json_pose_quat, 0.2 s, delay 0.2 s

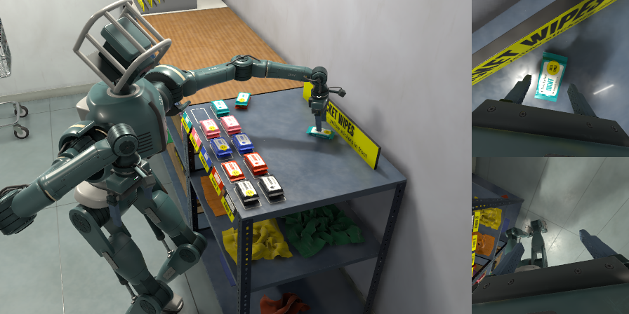R 278 -333 249, -1 0 -100, -9 -100 0, 110. L 528 591 54, 15 1 -99, 5 -100 -1, 73. Base. Camera 892 -1054 1065, -33 74 -58, 91 42 1
{"right": {"position": [0.278, -0.333, 0.249], "rotation": [0.000, -0.999, 0.047, 0.004], "gripper": 0.110}, "left": {"position": [0.528, 0.591, 0.054], "rotation": [0.004, -0.997, -0.023, -0.076], "gripper": 0.073}, "base": [0.000, 0.000, 0.000]}

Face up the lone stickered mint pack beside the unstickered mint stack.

{"right": {"rotation": [0.000, -0.999, 0.047, 0.003]}, "left": {"position": [0.527, 0.591, 0.041], "rotation": [0.001, -0.997, -0.035, -0.075]}}
